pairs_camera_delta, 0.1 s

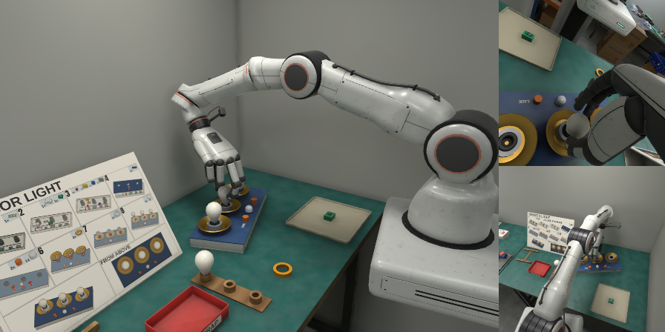R -73 70 1139, 3 92 38, 65 27 -71, 50, tips 22 31 176, 34 103 177, 9 102 178, -14 58 94, -30 55 85. Base. Camera 594, -1 -93 -37

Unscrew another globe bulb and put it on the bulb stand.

position x=+1 y=-1 z=-1 rotation rx=-0.2 ry=+18.2 rz=+8.3 grip=-8 thumb thumb_x=+0 thumb_y=+4 thumb_z=+0 index index_x=+0 index_y=-2 index_z=+0 middle middle_x=+0 middle_y=-5 middle_z=+0 ring ring_x=+0 ring_y=+0 ring_z=+0 little little_x=+0 little_y=+0 little_z=+0 | base forward=+0 left=+0 turn_left=+0.0
